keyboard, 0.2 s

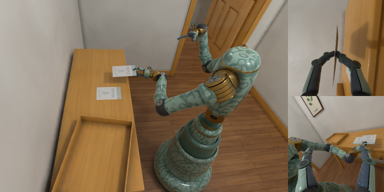R 297 493 934, -67 7 -74, -67 36 65, 83, tips 0 -50 96, 0 49 97. L 26 697 868, -97 0 26, 0 100 0, 0, tips 0 3 96, 0 -4 96. Camera 779, 9 72 69, 99 -12 0

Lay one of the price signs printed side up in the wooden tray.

L> a11 r6 s29 q5
